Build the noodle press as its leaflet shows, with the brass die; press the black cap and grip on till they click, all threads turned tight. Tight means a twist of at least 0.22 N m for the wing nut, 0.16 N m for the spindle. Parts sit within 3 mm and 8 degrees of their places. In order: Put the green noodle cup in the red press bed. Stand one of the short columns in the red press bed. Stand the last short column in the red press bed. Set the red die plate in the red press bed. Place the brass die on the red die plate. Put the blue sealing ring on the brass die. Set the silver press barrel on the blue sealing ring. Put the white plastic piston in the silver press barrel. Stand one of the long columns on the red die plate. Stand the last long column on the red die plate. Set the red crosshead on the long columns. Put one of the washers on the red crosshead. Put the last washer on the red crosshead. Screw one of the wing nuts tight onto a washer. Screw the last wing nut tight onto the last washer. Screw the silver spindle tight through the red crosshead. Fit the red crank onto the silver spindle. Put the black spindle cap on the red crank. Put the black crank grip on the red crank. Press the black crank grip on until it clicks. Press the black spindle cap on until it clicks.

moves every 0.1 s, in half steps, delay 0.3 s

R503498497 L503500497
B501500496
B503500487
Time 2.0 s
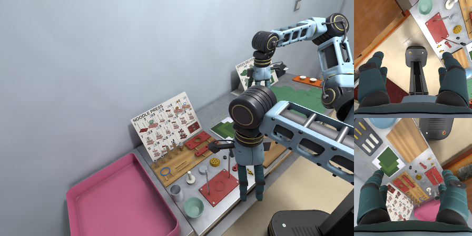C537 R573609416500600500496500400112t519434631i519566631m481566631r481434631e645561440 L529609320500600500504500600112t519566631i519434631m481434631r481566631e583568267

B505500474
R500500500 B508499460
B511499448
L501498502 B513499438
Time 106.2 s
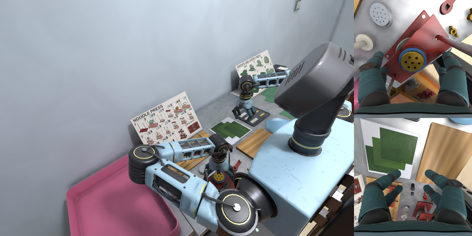C537 R570666447500600500574500433047t518469631i519531631m481531631r481469631e643605422 L519684367500600500598500483109t519563632i519437632m481437631r481563632e457602331

L486370495500506500500t500489500i500511500m500511500r500489500
L480378493498510501500t500488500i500512500m500512500r500488500e492446456
L478406494498510501500t500497500i500506500m500506500r500494500
L478432494498510501500t500484498i500526497m500526497r500474497
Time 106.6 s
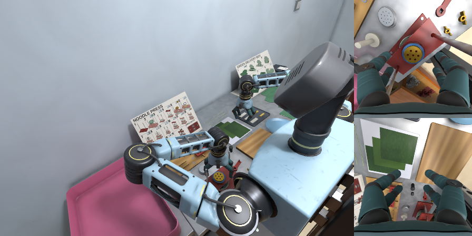C537 R570666447500600500574500433047t518469631i519531631m481531631r481469631e643605422 L519669367500600500598500482081t519548631i519451631m481451631r481549631e456594326

L467442493498514501500t500495500i500506500m500507500r500494500
L453442491500518500500t500481497i500527494m500527494r500473494
L447450490500520500500t500506500i500491500m500491500r500509500
L449466489500520500500
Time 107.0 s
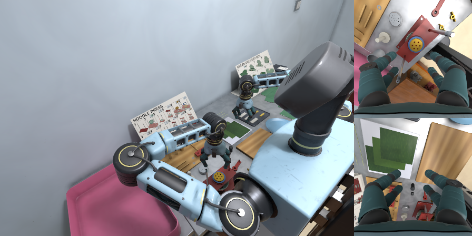C537 R570666447500600500574500433047t518469631i519531631m481531631r481469631e643605423 L515654366499600500597501477050t519535631i519468631m481468631r481532631e455589319

L443480488498524501500t500511501m500484502
L434488490498528501500
L429492489500530500500
L430496488500528500500
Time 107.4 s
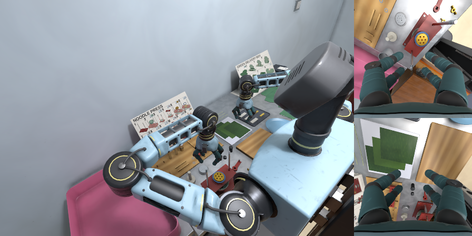C537 R570666447500600500574500433047t518469631i519531631m481531631r481469631e643605422 L507646365500600500594500465054t519537631i519467631m481467631r481534631e451589311

L435498487500528500500
L437502487498526501500
L443504491500524503500e494512462
L448510492501522502500e496510465
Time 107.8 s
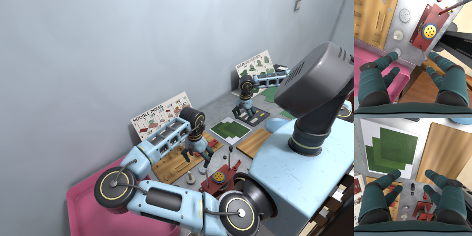C537 R570666447500600500574500433047t518469631i519531631m481531631r481469631e643605422 L495645363500600500587500450060t519539631i519462631m481462631r481539631e449593301

L451526492501520502500
L453548491500520500500
L444582490498524501500
L433608488500528500500
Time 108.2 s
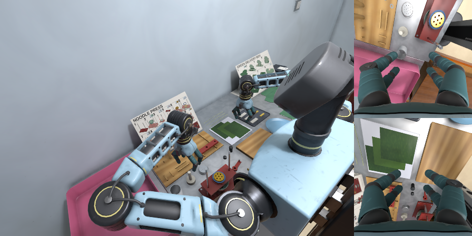C537 R570666447500600500574500433047t518469631i519531631m481531631r481469631e643605422 L486646362500600500579500439060t519539631i519462631m481462631r481539631e448595295

L425628487501532502500
L423634486501532502500
L437626487501526502500
L456610491501518502500e499530496
